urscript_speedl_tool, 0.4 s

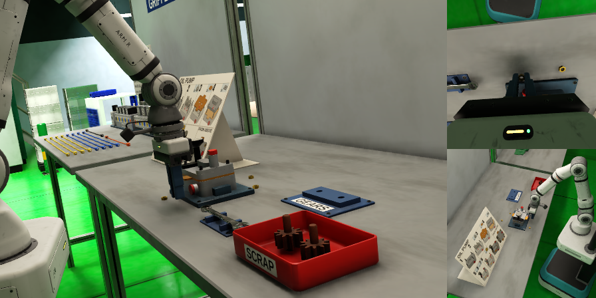R -137 267 1087, 0 100 0, -43 0 90, 12. Camera 301, -2 17 99, 99 13 0

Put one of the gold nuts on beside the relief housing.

speedl(in_tool([-0.097, -0.001, -0.143, 0.00, -0.01, 0.15]), a=5)
rq_move(255)
